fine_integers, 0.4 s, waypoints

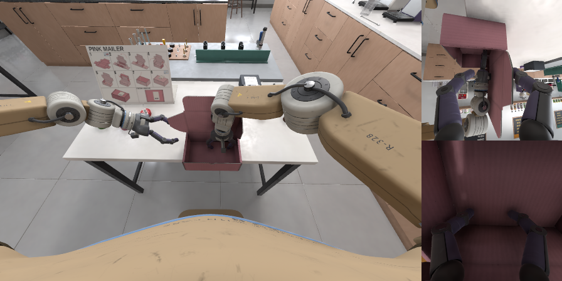R 439 -42 18, 8 0 -100, 1 100 0, 63, tips 0 -41 146, 0 38 146. L 432 149 149, 18 -78 -60, 97 23 0, 66, tips 0 42 146, 0 -40 146. Base. Head 0 56. Camera 90 3 594, 56 0 -83, 0 -100 0
43895,-4188,1793,123,30587,56,6290,0,-4137,14566,0,3813,14572,43192,14943,14904,14348,18231,-7181,6581,0,4216,14578,0,-4025,14641,0,0,0,16,9765

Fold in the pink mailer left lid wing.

43883,-4316,1119,124,30570,20,6682,0,-4100,14591,0,4325,14797,40175,11221,14889,14345,18276,-7213,6294,0,3930,14576,0,-4065,14665,-8,7,9,17,9749
